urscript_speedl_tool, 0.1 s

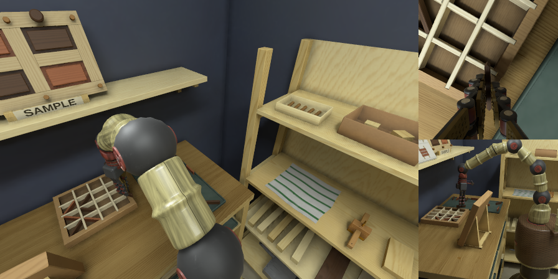R -376 686 560, -5 100 1, 30 0 95, 7. Base. Camera 771, 0 59 81, 100 0 0

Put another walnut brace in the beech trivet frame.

speedl(in_tool([0.280, -0.019, 0.025, 0.03, 0.06, -0.44]), a=5)
rq_move(254)
set_base([0.000, 0.000, 0.00])
